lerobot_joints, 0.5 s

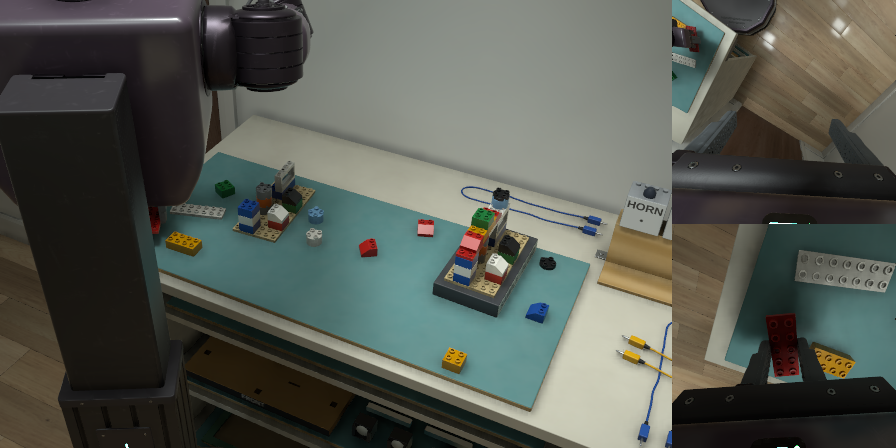R joints 74 7 -111 94 -68 -17 -2, 345 26 59, 0 -1 -100, -2 -100 1, 31. L joints -12 138 20 106 -76 45 126, 432 354 455, 0 0 -100, 0 100 0, 110. Torso joints 834. Base. Camera -922 -262 991, 80 -5 -60, -5 -100 1
{"right_j1.pos": 74.5, "right_j2.pos": 6.7, "right_j3.pos": -110.8, "right_j4.pos": 93.6, "right_j5.pos": -68.5, "right_j6.pos": -17.1, "right_j7.pos": -2.4, "right_grip.pos": 28, "left_j1.pos": -11.8, "left_j2.pos": 138.3, "left_j3.pos": 20.0, "left_j4.pos": 106.2, "left_j5.pos": -75.6, "left_j6.pos": 45.1, "left_j7.pos": 126.3, "left_grip.pos": 100, "t1.pos": 834.2, "forward.pos": 0.0, "left.pos": 0.0, "turn_left.pos": 0.0}

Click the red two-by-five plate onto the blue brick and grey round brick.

{"right_j1.pos": 80.4, "right_j2.pos": 30.5, "right_j3.pos": -108.7, "right_j4.pos": 110.8, "right_j5.pos": -70.6, "right_j6.pos": -16.3, "right_j7.pos": 5.9, "right_grip.pos": 0, "left_j1.pos": -11.8, "left_j2.pos": 138.1, "left_j3.pos": 19.8, "left_j4.pos": 106.2, "left_j5.pos": -75.5, "left_j6.pos": 45.0, "left_j7.pos": 126.1, "left_grip.pos": 100, "t1.pos": 835.0, "forward.pos": -0.1, "left.pos": 0.0, "turn_left.pos": 0.0}
